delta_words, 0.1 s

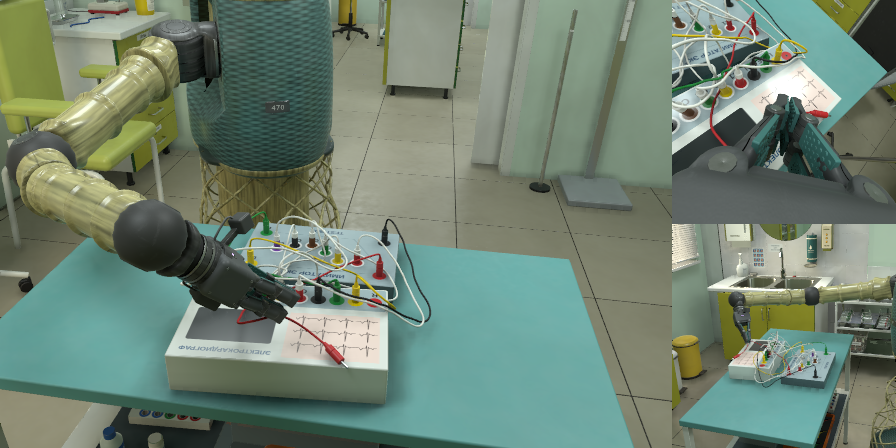R -73 519 705, 63 69 36, 49 0 -87, 2. Camera 664, 1 48 88, 100 -2 0

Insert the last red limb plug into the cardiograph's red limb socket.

R left 11 down 20 near 6 ccw 1 close 2
